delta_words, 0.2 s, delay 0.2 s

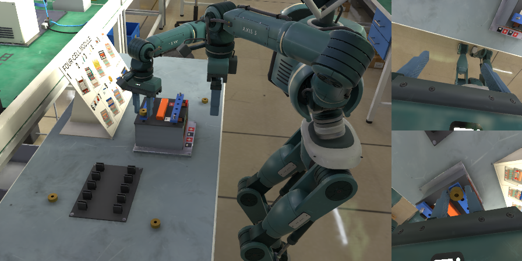R -141 671 1077, 0 100 0, -92 0 40, 34. L 69 494 865, 0 100 0, 7 0 100, 110. Base. Camera 824, 2 57 82, 100 -4 0

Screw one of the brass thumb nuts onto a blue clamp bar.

R up 1 ccw 53 L right 0 B500500500
